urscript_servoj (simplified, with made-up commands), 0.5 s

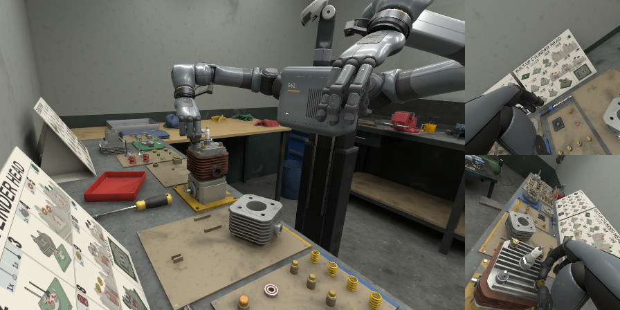R joints 76 67 -68 110 99 -53 -7, 575 -80 180, -1 -1 -100, 43 90 -1, 1, tips 16 34 108, 25 58 110, 6 45 63, -13 42 57. L joints 25 103 -4 118 91 -70 36, 540 371 326, 0 0 -100, -100 0 0, 96, tips 17 13 122, 29 -106 123, 6 -107 125, -18 -107 121. Torso joints 669. Base. Camera 976 585 379, -62 -73 -29, -77 64 4
right: servoj([1.3349, 1.1737, -1.1953, 1.9227, 1.7309, -0.9181, -0.1271])
right: rq_move(252)
right: set_thumb([0.016, 0.034, 0.108])
right: set_index([0.025, 0.058, 0.110])
right: set_middle([0.006, 0.045, 0.063])
right: set_ring([-0.013, 0.042, 0.057])
left: servoj([0.4309, 1.8039, -0.0776, 2.0567, 1.5817, -1.2193, 0.6245])
left: rq_move(0)
left: set_thumb([0.017, 0.013, 0.122])
left: set_index([0.029, -0.106, 0.123])
left: set_middle([0.006, -0.107, 0.125])
left: set_ring([-0.018, -0.107, 0.121])
set_torso([0.669])
set_base([0.000, 0.000, 0.0000])

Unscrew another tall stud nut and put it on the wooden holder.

right: servoj([1.2649, 1.2036, -1.2041, 2.1084, 1.1941, -0.9724, 0.6968])
right: rq_move(238)
right: set_thumb([0.017, 0.030, 0.108])
right: set_index([0.026, 0.064, 0.109])
right: set_middle([0.006, 0.043, 0.072])
right: set_ring([-0.013, 0.041, 0.064])
left: servoj([0.4233, 1.8087, -0.0742, 2.0590, 1.5827, -1.2133, 0.6259])
set_torso([0.670])
set_base([0.000, 0.000, -0.0001])
